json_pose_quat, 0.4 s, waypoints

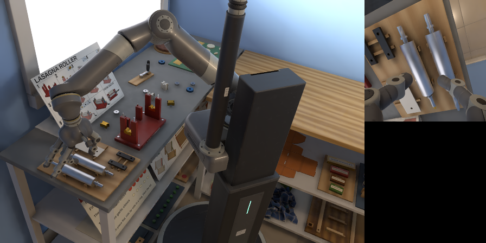R 138 581 968, 7 -11 -99, -29 95 -12, 42, tips 0 -34 176, 30 124 157, 0 32 178, -30 124 157. Base. Camera -822 657 1870, 71 -35 -62, -38 -92 8
{"arm": {"position": [0.138, 0.581, 0.968], "rotation": [0.029, -0.146, 0.987, -0.058], "gripper": 0.042, "thumb": [0.000, -0.034, 0.176], "index": [0.030, 0.124, 0.157], "middle": [0.000, 0.032, 0.178], "ring": [-0.030, 0.124, 0.157]}, "base": [0.000, 0.000, 0.000]}

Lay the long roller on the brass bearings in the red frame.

{"arm": {"position": [0.121, 0.612, 0.938], "rotation": [0.025, -0.345, 0.936, -0.065], "thumb": [0.000, -0.034, 0.175]}, "base": [0.000, 0.000, 0.001]}
